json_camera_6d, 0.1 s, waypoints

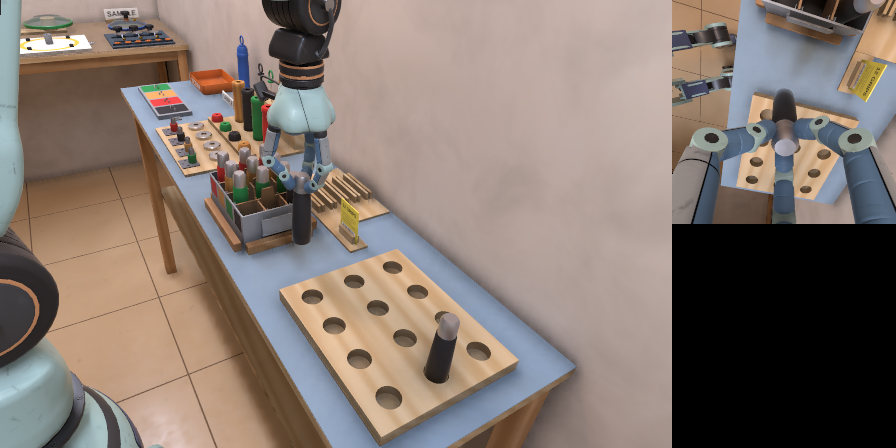R -52 -66 702, -4 83 56, 96 -12 25, 18, tips 0 -16 145, 15 9 146, -15 9 146. Base. Camera 518, 5 -82 -57
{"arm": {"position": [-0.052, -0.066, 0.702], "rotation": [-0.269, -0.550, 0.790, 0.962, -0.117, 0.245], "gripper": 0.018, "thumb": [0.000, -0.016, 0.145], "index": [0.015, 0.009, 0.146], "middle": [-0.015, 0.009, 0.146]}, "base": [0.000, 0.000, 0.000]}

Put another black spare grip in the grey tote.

{"arm": {"position": [-0.083, -0.117, 0.747], "rotation": [-0.267, -0.560, 0.784, 0.962, -0.115, 0.246], "gripper": 0.004, "thumb": [0.000, 0.001, 0.136], "index": [-0.007, -0.004, 0.131], "middle": [0.008, -0.004, 0.131]}, "base": [0.000, 0.000, 0.000]}
